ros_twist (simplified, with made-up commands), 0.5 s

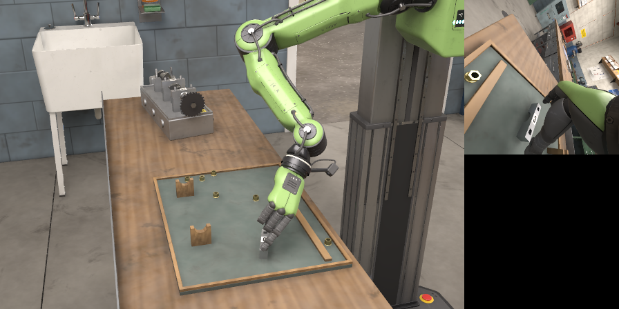R 312 -545 910, -16 -48 -86, 94 -35 2, 64, tips 15 -8 124, 15 99 126, 6 44 74, -10 40 66. Base. Camera 1251 -851 1562, -88 22 -43, 25 97 -1

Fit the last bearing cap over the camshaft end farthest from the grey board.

twist: {linear: {x: 0.001, y: 0.001, z: -0.038}, angular: {x: 0.03, y: 0.04, z: 0.00}}
gripper: {position: 0.064}
thumb: {thumb_x: 0.000, thumb_y: 0.000, thumb_z: 0.000}
index: {index_x: 0.000, index_y: 0.000, index_z: 0.000}
middle: {middle_x: 0.000, middle_y: 0.000, middle_z: 0.000}
ring: {ring_x: 0.000, ring_y: 0.000, ring_z: 0.000}
cmd_vel: {linear: {x: 0.000, y: 0.000}, angular: {z: 0.000}}
